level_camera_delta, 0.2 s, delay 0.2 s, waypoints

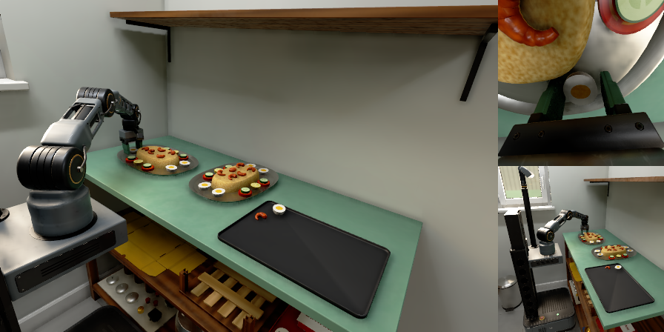R -526 473 1262, 1 100 0, -62 0 -79, 53. Base. Camera 495, 3 38 93, 100 -8 0

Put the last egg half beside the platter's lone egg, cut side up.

R510460490 B500500500
